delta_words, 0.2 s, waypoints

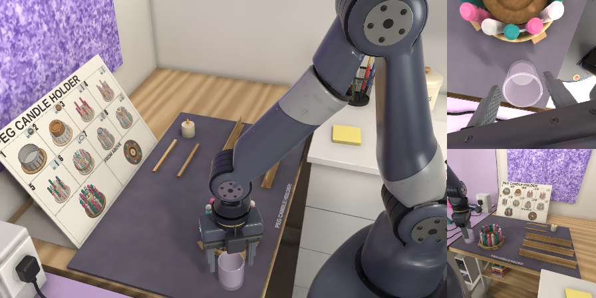R 10 701 559, 0 100 0, 98 0 20, 65. Base. Camera 1567, 0 60 80, 100 1 0

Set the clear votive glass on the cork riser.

R right 0 tipaway 0 close 15 B500500500
